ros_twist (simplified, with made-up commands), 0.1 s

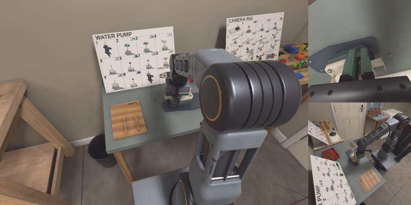R 430 -57 99, 0 -1 -100, 22 98 -1, 9. Base. Head -14 49. Camera 15 147 590, 64 -16 -75, -25 -97 0

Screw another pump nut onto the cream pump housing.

twist: {linear: {x: 0.019, y: 0.024, z: 0.000}, angular: {x: 0.01, y: 0.02, z: -2.25}}
gripper: {position: 0.000}
cmd_vel: {linear: {x: 0.000, y: 0.000}, angular: {z: 0.00}}
head: {pan: 0.00, tilt: 0.00}
